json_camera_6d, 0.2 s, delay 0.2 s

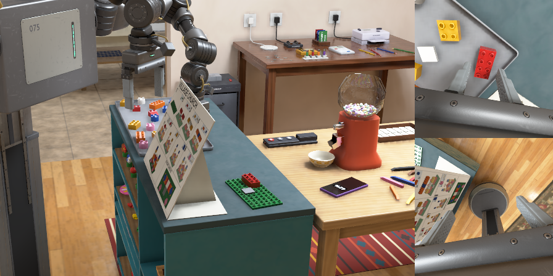R -151 -98 1476, -2 93 36, -51 30 -81, 110. L -46 -20 2128, -1 93 36, 62 29 -73, 46. Base. Camera 803, 2 -93 -36
{"right": {"position": [-0.151, -0.098, 1.476], "rotation": [0.863, 0.194, -0.467, -0.506, 0.302, -0.808], "gripper": 0.110}, "left": {"position": [-0.046, -0.020, 2.128], "rotation": [0.782, -0.214, 0.585, 0.623, 0.289, -0.727], "gripper": 0.046}, "base": [0.000, 0.000, 0.000]}

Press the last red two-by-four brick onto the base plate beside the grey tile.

{"right": {"position": [-0.151, -0.098, 1.476], "rotation": [0.863, 0.194, -0.467, -0.506, 0.302, -0.808], "gripper": 0.110}, "left": {"position": [-0.046, 0.006, 2.136], "rotation": [0.782, -0.214, 0.585, 0.623, 0.289, -0.727], "gripper": 0.046}, "base": [0.000, 0.000, 0.000]}
